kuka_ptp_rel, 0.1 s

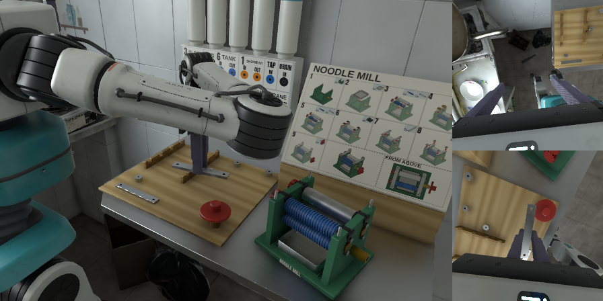R joints 56 70 -61 128 -101 94 134, 347 -295 143, 0 0 -100, -99 -17 0, 21. L joints 132 55 -95 116 -54 105 -115, 331 230 406, 0 0 -100, 0 -100 0, 128. Torso joints 401. Base. Camera -250 -695 578, 77 42 -47, 49 -87 2

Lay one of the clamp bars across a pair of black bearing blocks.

R: PTP_REL {A1 0.02, A2 4.72, A3 1.44, A4 -1.31, A5 2.65, A6 -1.18, A7 -9.54}
R: GRIP(0.2)
